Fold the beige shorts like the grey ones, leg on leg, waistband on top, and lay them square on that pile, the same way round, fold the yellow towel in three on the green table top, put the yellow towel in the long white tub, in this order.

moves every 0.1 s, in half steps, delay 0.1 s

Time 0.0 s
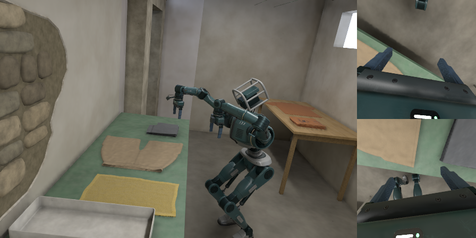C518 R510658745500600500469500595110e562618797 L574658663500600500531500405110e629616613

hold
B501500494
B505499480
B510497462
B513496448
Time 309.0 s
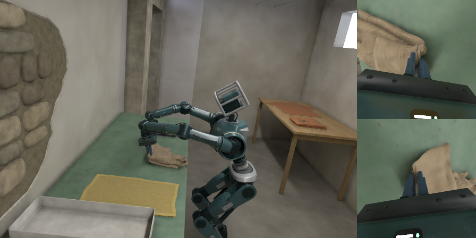C518 R472705712524597498597476491007e525640748 L467704658525597498404525509007e518642622

R480522502 L480522502499500502500
R485518502 L483518501
R492510502 L490510501
hold
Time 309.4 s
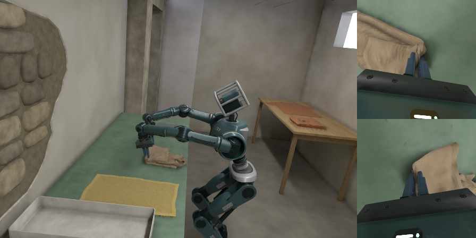C518 R468709712524597498597476491007e523645743 L463709658525597498404525509007e518649629

hold
hold
hold
R498502499501500503505 L500502500501500503505
R498504499501500503511 L500504500501500503511
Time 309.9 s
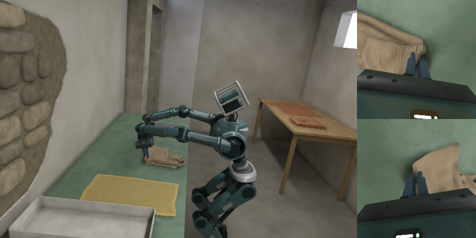C518 R467710712524597498597476491007e523645743 L463709658525597497403525509007e518650629

R498504499501498503500 L498502499501498503500
R498504499501498503509 L497502501501498503509
R498502499501500503500 L497502501502500504500
R496500500500500504503 L497502501501502505503
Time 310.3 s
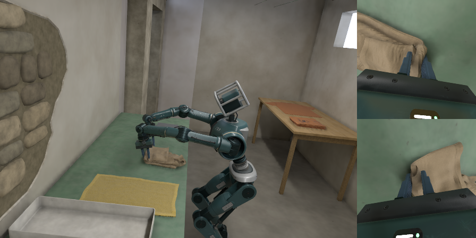C518 R467711712522598498597478492027e523645743 L462710658522597498403522508027e517649627

R493498500500500507500 L493500500500500507500
R488498500499500509500 L488498500499500509500
R483496501500500512500 L483494501500500512500
R476494502502500513500 L476492502502500513500
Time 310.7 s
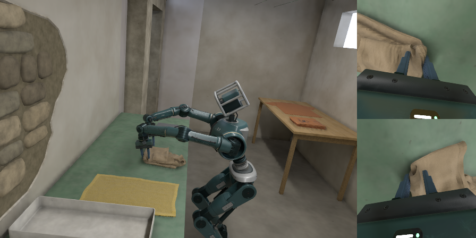C518 R466710712517598499598483492030e523644745 L461710659517598499402518509030e517647625

R477490503502500513500 L478492501501500514500
R484488500501500514507 L483490501501500514506
R493478500500500512500e508472510 L490478501501500510500
R498468499500500507508 L497466501500500507509
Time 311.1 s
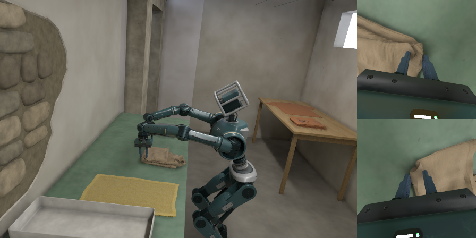C518 R461709713508600500599492491034e524642746 L456708659507600499401507509033e518644623

R500456500501500505500 L503456499501500505500
R502448501501500505506 L503446499501500505506
R504444500500500504500 L503444499501500505500
R504446500500500504500 L504448500501500505500
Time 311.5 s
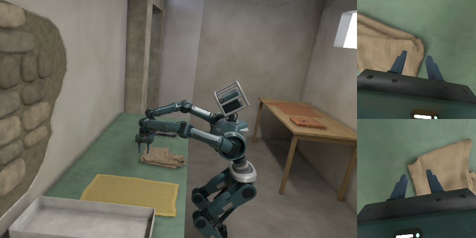C518 R461700713502600500600498491048e526635747 L456699659503600500400502509049e519638620

R509454501501500505500 L509454501500500504500
R516460500501500505500 L514458499500500504500
R527462502500500504500 L526462499500500504500
R540462503500500504503 L539462500500500504500e525448466
